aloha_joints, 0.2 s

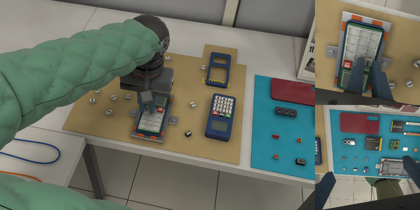R joints 92 20 -70 113 -80 108 -85, 593 81 1110, 0 0 -100, 0 -100 0, 110. L joints -34 107 17 119 93 -68 -161, 599 520 849, 1 0 -100, 30 96 0, 13. Torso joints 580. Base. Camera 98 547 1458, 64 -7 -77, -8 -100 2
[-0.589, 1.860, 0.302, 2.083, 1.627, -1.181, -2.811, 0.12, 1.603, 0.351, -1.216, 1.979, -1.398, 1.892, -1.481, 1.00, 0.580, 0.000, 0.000, 0.000]

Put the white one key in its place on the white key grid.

[-0.591, 1.863, 0.301, 2.083, 1.627, -1.183, -2.810, 0.15, 1.603, 0.351, -1.216, 1.979, -1.398, 1.892, -1.481, 1.00, 0.580, 0.000, 0.000, 0.000]
